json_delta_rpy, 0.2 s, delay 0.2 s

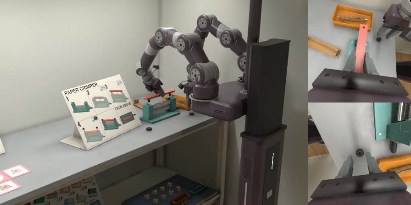R 404 -158 57, 1 1 -100, 100 0 1, 41. L 519 -13 138, 0 -65 -76, -100 0 0, 25. Base. Camera -997 1594 777, 67 -68 -30, -72 -70 0

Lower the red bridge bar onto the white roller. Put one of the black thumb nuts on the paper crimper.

{"left": {"position": {"x": 0.2, "y": 0.2, "z": -3.5}, "grip": 0.00}}
